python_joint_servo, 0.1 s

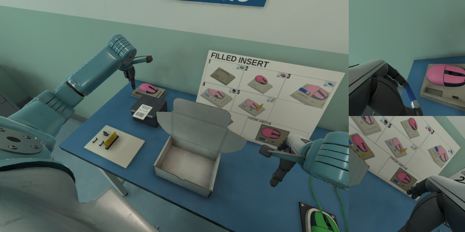R joints 95 30 -90 125 -133 93 -87, 470 -73 122, 0 0 -100, 100 0 0, 96, tips 15 -12 123, 21 106 124, 4 106 125. L joints 38 58 -11 95 27 -97 65, 512 555 105, 0 -1 -100, -45 -89 1, 30, tips 15 -16 124, 15 -77 125, 6 -45 63. Torso joints 247. Base. Head 36 47. Camera 158 47 501, 55 41 -73, 59 -81 0
right.servo_j([1.653, 0.529, -1.570, 2.176, -2.313, 1.624, -1.515])
right.gripper.move(0.096)
right.move_thumb(0.015, -0.012, 0.123)
right.move_index(0.021, 0.106, 0.124)
right.move_middle(0.004, 0.106, 0.125)
left.servo_j([0.666, 1.017, -0.187, 1.659, 0.472, -1.698, 1.132])
left.gripper.move(0.030)
left.move_thumb(0.015, -0.016, 0.124)
left.move_index(0.015, -0.077, 0.125)
left.move_middle(0.006, -0.045, 0.063)
torso.move(0.247)
base.move(0.000, 0.000, 0.000)
head.move(0.633, 0.814)

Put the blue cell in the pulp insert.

right.servo_j([1.652, 0.530, -1.569, 2.176, -2.312, 1.623, -1.516])
left.servo_j([0.818, 0.877, -0.296, 1.470, 0.285, -1.793, 1.294])
left.gripper.move(0.015)
left.move_thumb(0.016, -0.024, 0.123)
left.move_index(0.016, -0.069, 0.124)
